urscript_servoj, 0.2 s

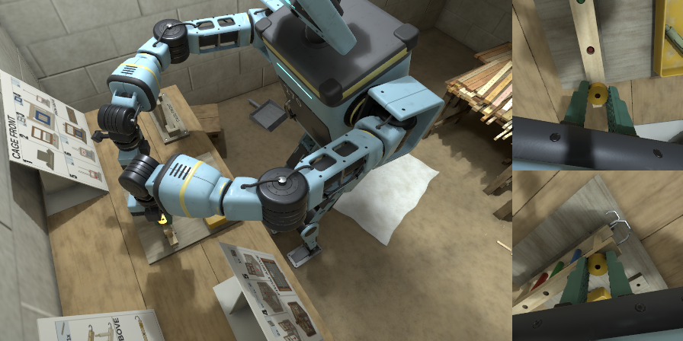R joints 115 15 -99 65 -84 84 72, 605 -98 130, 0 0 -100, -39 -92 0, 23. L joints 116 15 -100 64 -83 83 -63, 604 95 129, 0 -1 -100, -92 38 0, 23. Torso joints 441. Base. Camera 582 553 886, -29 -51 -81, -88 48 1
servoj([2.0151, 0.2608, -1.7285, 1.1270, -1.4672, 1.4602, 1.2601]) # right
rq_move(202) # right
servoj([2.0219, 0.2547, -1.7426, 1.1249, -1.4496, 1.4486, -1.1055]) # left
rq_move(202) # left
set_torso([0.441])
set_base([0.000, 0.000, 0.0000])

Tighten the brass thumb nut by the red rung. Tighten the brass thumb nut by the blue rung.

servoj([2.0165, 0.2594, -1.7345, 1.1229, -1.4541, 1.4561, 1.7530]) # right
rq_move(254) # right
servoj([2.0154, 0.2584, -1.7325, 1.1322, -1.4655, 1.4459, -1.5969]) # left
rq_move(255) # left
